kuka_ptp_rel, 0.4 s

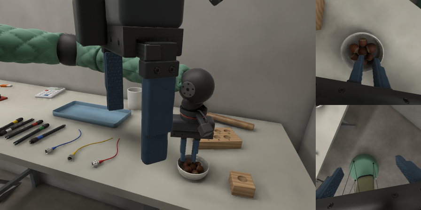R joints 88 54 -69 126 -80 106 -107, 604 -218 293, 0 0 -100, 0 -100 0, 110. L joints 83 22 -91 86 83 -86 -55, 841 -20 45, 0 0 -100, -87 49 0, 19. Torso joints 667. Camera 540 -405 387, 43 83 -36, 90 -44 4

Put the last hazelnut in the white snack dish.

R: PTP_REL {A1 -0.02, A2 0.00, A3 -0.01, A4 0.05, A5 -0.03, A6 -0.02, A7 0.04}
L: PTP_REL {A1 3.30, A2 1.95, A3 1.99, A4 3.95, A5 2.85, A6 -3.59, A7 1.67}
L: GRIP(59.5)
